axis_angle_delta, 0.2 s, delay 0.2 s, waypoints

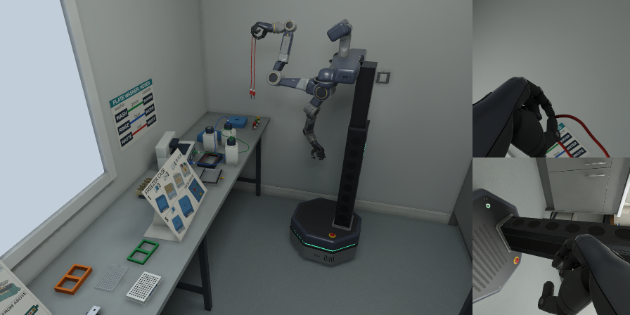R 150 -173 628, 0 71 -70, -100 -6 -6, 13, tips 17 27 106, 17 67 108, 6 43 74, -10 41 66, -22 39 60. L 561 104 1543, 70 18 -70, -71 0 -71, 0, tips 18 -38 107, 19 -52 108, 7 -44 68, -10 -41 60, -21 -40 55. Base. Camera -235 2057 1906, 37 -79 -49, -91 -42 -2

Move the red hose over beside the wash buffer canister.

right position: 0.0 0.0 0.0; rotation: -0.99 -0.10 -0.02 0.1; gripper: 1.3; thumb: 0.0 0.0 0.0; index: 0.0 0.0 0.0; middle: 0.0 0.0 0.0; ring: 0.0 0.0 0.0; little: 0.1 0.0 -0.1
left position: 1.1 -1.2 -1.0; gripper: 0.0; thumb: 0.1 -0.4 -0.3; index: 0.0 0.3 -0.2; middle: 0.0 0.0 0.0; ring: 0.0 0.0 0.0; little: 0.0 0.0 0.0
base: 0.0 0.0 0.0
